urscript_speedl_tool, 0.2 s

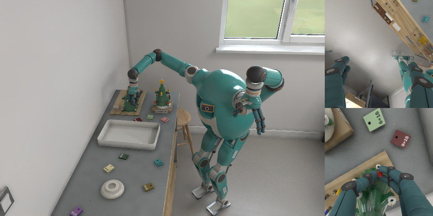R -229 1097 1751, -1 100 -2, -56 -3 -83, 2, tips 0 -10 145, 12 8 147, -12 9 146. L 358 746 1014, 0 100 0, -55 0 84, 126, tips 0 75 145, 12 -74 147, -12 -74 147. Base. Camera 1180, -1 55 84, 100 3 0

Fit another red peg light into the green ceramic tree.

speedl(in_tool([-0.007, 0.014, 0.011, -0.01, -0.01, 0.07]), a=5) # right
rq_move(255) # right
set_thumb([0.000, 0.000, 0.000]) # right
set_index([0.000, 0.000, 0.000]) # right
set_middle([0.000, 0.000, 0.000]) # right
speedl(in_tool([0.000, 0.000, 0.000, 0.00, 0.00, 0.00]), a=5) # left
rq_move(0) # left
set_thumb([0.000, 0.000, 0.000]) # left
set_index([0.000, 0.000, 0.000]) # left
set_middle([0.000, 0.000, 0.000]) # left
set_base([0.000, 0.000, 0.00])
